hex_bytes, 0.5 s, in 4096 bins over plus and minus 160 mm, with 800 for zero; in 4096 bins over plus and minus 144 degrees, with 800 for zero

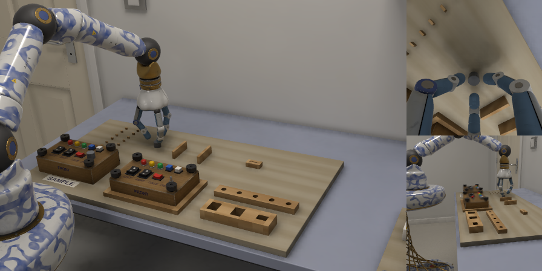R -185 710 1480, 0 100 0, 99 0 -15, 34, tips 0 -25 147, 21 12 147, -22 13 146. Base. Camera 766, -3 44 90, 100 7 0

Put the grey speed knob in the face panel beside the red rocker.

8047F88D68007FF7FCC22800800800800800800800800800800800800
